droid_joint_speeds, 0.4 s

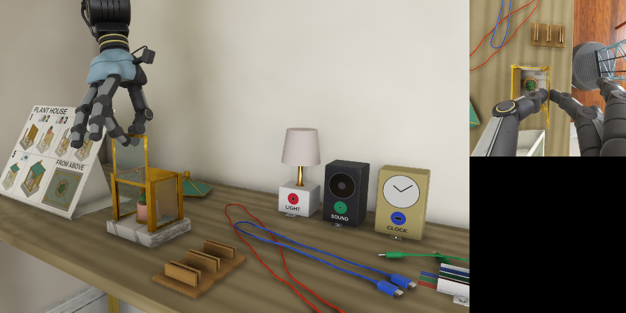R joints 10 59 22 102 131 -47 60, 657 12 222, -18 -26 -95, -96 25 12, 0, tips 0 -11 175, 30 95 176, 0 9 178, -30 95 176. Torso joints 809. Camera 66 -447 318, 92 35 -19, 36 -93 0

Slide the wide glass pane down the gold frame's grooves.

[-0.06, 0.23, -0.09, -0.11, -0.10, 0.12, 0.09, 1.00, 0.000, 0.000, 0.000, 0.000, 0.000, 0.000, 0.000, 0.000, 0.000, 0.000, 0.000, 0.000, 0.000]
